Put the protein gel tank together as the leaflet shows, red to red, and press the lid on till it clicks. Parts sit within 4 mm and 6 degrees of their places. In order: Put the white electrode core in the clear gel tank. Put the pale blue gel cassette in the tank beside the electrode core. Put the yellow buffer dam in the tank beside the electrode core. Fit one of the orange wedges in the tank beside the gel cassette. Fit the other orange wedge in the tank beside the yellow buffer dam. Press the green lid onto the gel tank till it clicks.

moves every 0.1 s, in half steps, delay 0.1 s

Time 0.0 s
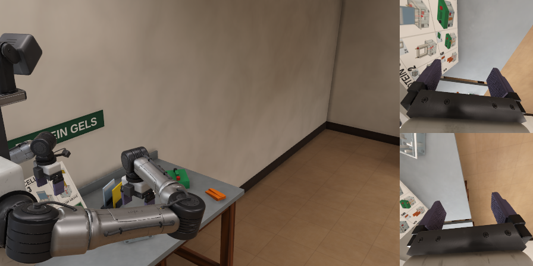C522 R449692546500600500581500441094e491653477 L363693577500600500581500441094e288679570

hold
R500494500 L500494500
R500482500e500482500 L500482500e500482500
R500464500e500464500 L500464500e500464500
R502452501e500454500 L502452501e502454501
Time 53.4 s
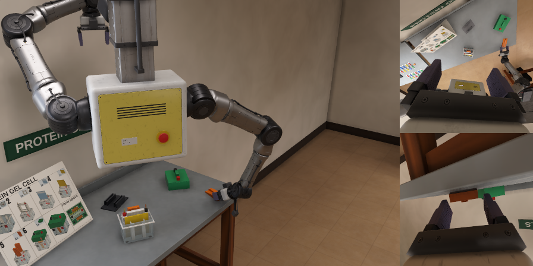C522 R527762683451553570418500443062e571658642 L391576673500600501594500533094e339555614

R502506501500500500460
R500502500498500499460
R500502500498500499490
R500502500500500500490
R500502500500500500490
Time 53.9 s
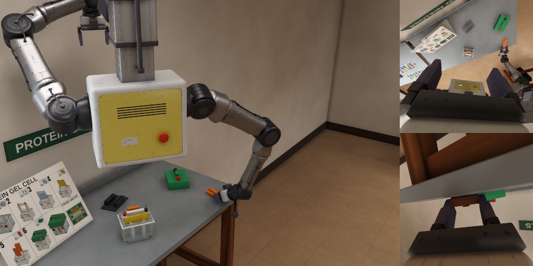C522 R527763684451553570418500443049e570660642 L391576673500600501594500533094e339555615

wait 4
R498478499
R498452499
R500430500498500499500
R497420497497500497500
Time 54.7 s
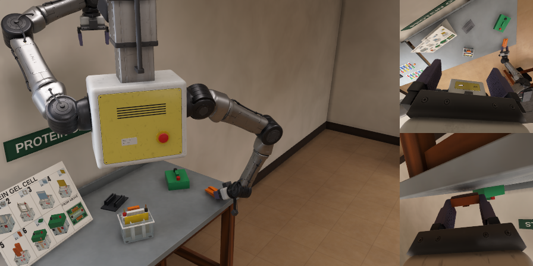C522 R527756683452553569418500443049e575652641 L391576673500600501594500533094e339555615

R489416491495500496500
R485414484493500496500
R479412479488500492500
R473410474485500490500
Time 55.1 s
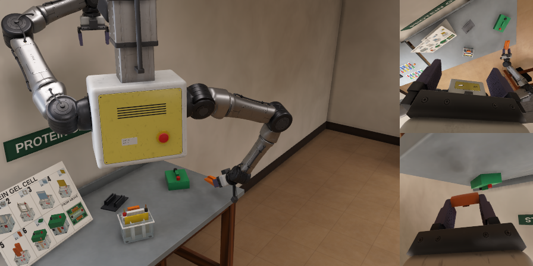C522 R525740681454558567418500443049e581640639 L391576673500600501594500533094e339555615

R464414466482498487500
R459418459478498486500
R457428458476500485500
R459440459476500485500
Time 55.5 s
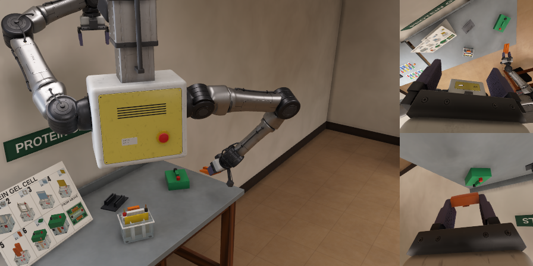C522 R518721674460571558418500443049e586625636 L391576673500600501594500533094e339555614

R466458465482498487500
R480474474487498491500
R489488488
hold
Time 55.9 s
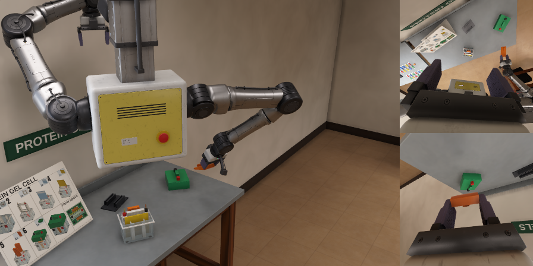C522 R510711666467582547418500443049e587620634 L391576673500600501594500533094e339555615

hold
hold
B499501499
B496505493
B491514483
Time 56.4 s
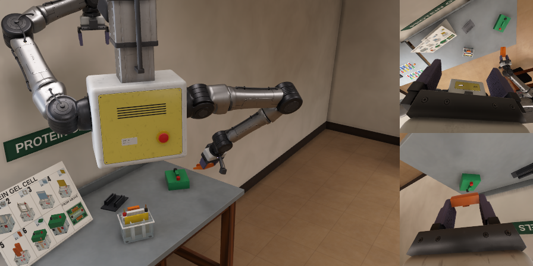C522 R510711666467582547418500443049e587620634 L391576672500600501594500533094e339555614

B484524470
B476533459
B470540449
B465545443
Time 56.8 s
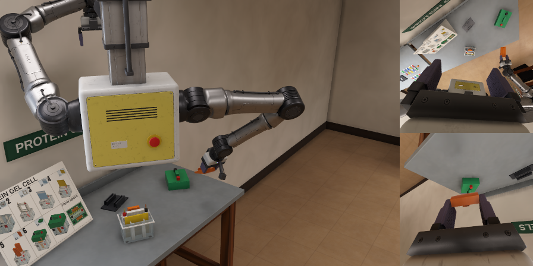C522 R511711652471582549413500450049e585620613 L393575668500600501597500525094e336555614

B460546438
B456545436
B454543436
B455539440
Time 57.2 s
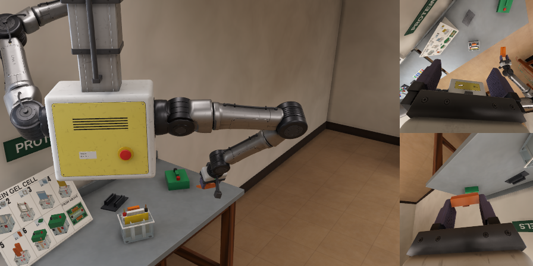C522 R511711616481582554406500467049e576620565 L398576654500600500600500506094e332555612

B458533445
B463526453
B470519463
B480512475
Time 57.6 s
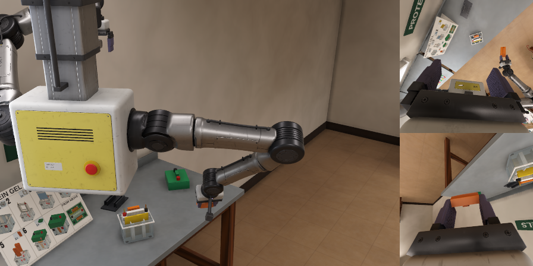C522 R508711581490582556401500483049e564620520 L403576637500600500599500489094e331555607

B490506488
hold
hold
hold
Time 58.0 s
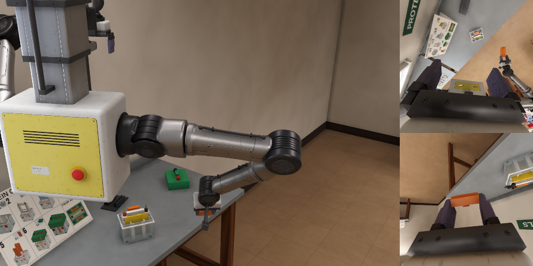C522 R507711571493582557401500488049e560620507 L404576632500600500599500485094e331555605

hold
hold
hold
R491500511498512509500
